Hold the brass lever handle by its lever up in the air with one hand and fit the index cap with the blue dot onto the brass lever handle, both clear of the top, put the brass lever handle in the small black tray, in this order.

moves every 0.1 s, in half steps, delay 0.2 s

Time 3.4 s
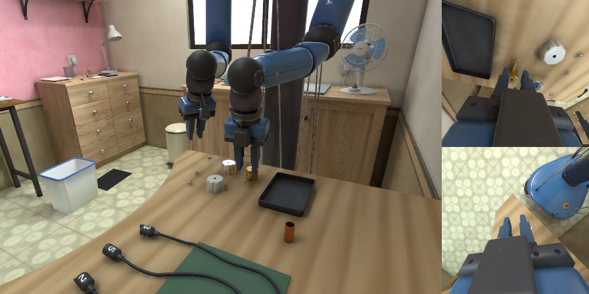C521 R478570445484593532590500544021e497513506 L515576400506599514407500537028e568504446

L502500502
L505508505500502500500
L510516508500504500500
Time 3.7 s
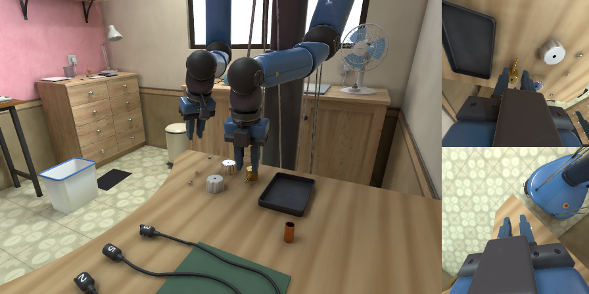C521 R478570445484593532590500544021e497513506 L515576400506599514407500537028e568504446

L507524507
L503530504
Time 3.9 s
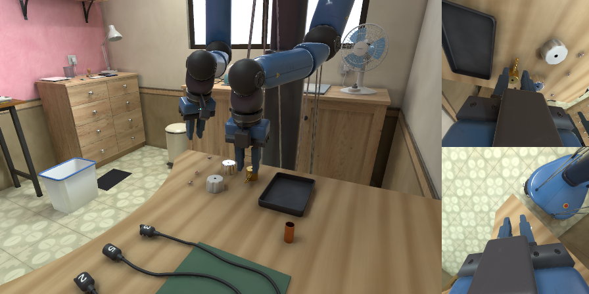C521 R478570445484593532590500544021e497513506 L516577401506599514408500539028e569504447

L500532500
L498532500
